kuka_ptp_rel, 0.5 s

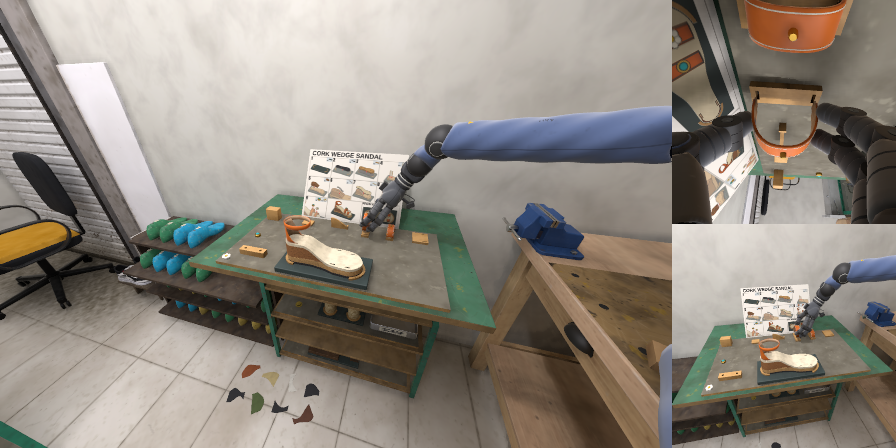R joints 124 52 -124 101 -44 26 -7, 852 -262 67, 24 50 -84, -90 43 -1, 59, tips 0 -41 176, 15 42 178, -15 39 178. Torso joints 513. Base. Head -9 30. Camera 145 -21 474, 85 -14 -50, -16 -99 0

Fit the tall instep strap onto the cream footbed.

PTP_REL {A1 0.61, A2 -0.01, A3 0.42, A4 -0.16, A5 -0.79, A6 0.61, A7 0.09}
GRIP(44.1)
